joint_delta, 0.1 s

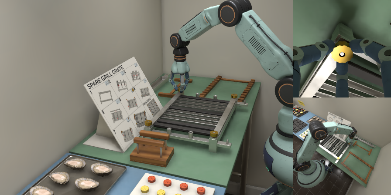R joints 40 32 83 7 58 151, 414 -362 79, -1 0 -100, -97 25 1, 23, tips 0 -20 146, 17 10 146, -17 10 146. Torso joints 230. Base. Camera 328 1188 664, 16 -91 -38, -99 -15 -4

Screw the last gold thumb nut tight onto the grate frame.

R501500500501500664485t500513494i481491490m518491490 B500500500
